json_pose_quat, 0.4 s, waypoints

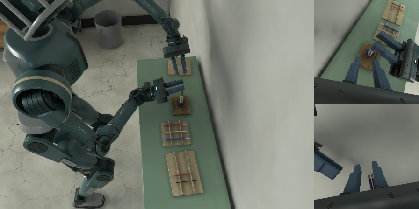R 542 18 151, 95 2 31, 2 -100 0, 25. L 548 89 162, 17 -64 -75, -97 -26 0, 28. Base. Camera 374 -865 1154, 4 61 -79, 100 -8 0
{"right": {"position": [0.542, 0.018, 0.151], "rotation": [0.009, -0.586, -0.007, -0.810], "gripper": 0.025}, "left": {"position": [0.548, 0.089, 0.162], "rotation": [0.216, 0.742, -0.570, 0.280], "gripper": 0.028}, "base": [0.000, 0.000, 0.000]}

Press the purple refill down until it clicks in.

{"right": {"position": [0.540, 0.012, 0.151]}}
